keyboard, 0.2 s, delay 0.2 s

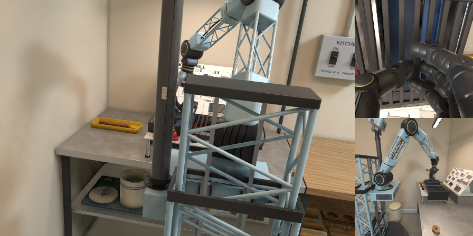R 45 458 1479, -14 99 3, -98 -14 17, 5, tips 0 -12 175, 30 3 177, 0 17 180, -30 2 177. Base. Camera 671, 3 33 94, 100 -8 0

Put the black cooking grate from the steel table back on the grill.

> a2 f7 x5
